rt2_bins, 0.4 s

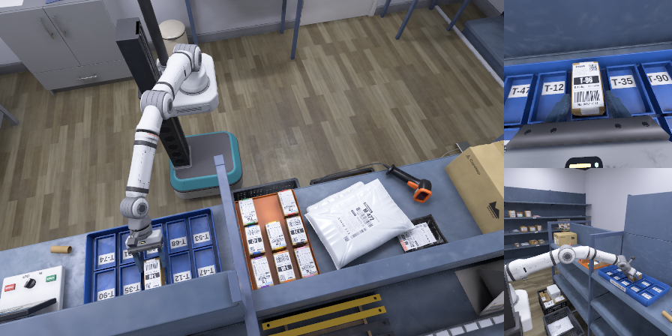R -132 -878 52, 5 -71 -70, -100 -6 0, 68. Base. Camera 194 -1120 1112, 6 47 -88, 99 -15 -1

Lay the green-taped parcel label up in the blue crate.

0 151 175 165 139 131 128 98 128 128 128
